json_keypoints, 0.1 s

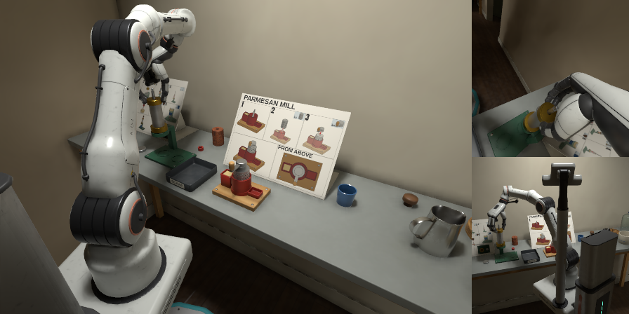R 616 188 1084, -2 -1 -100, -16 99 0, 49, tips 21 31 177, 34 101 178, 9 102 178, -14 58 84, -30 57 76. Base. Camera -266 -343 1388, 84 20 -51, 22 -98 -1
{"arm": {"points": [618.3, 188.9, 1203.6, 621.3, 153.9, 1083.7, 609.9, 222.1, 1083.5], "thumb": [21.0, 31.0, 176.7], "index": [34.3, 100.9, 177.9], "middle": [9.0, 102.0, 177.6], "ring": [-13.6, 57.9, 84.1], "little": [-29.8, 57.5, 76.2]}, "base": [0.0, 0.0, 0.000]}

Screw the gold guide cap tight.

{"arm": {"points": [617.2, 187.7, 1203.7, 610.3, 160.3, 1083.9, 620.8, 213.9, 1083.5], "thumb": [22.8, 49.1, 173.3], "index": [32.9, 91.6, 176.0], "middle": [8.8, 91.3, 174.7], "ring": [-14.6, 58.9, 80.1], "little": [-29.8, 58.5, 73.2]}}
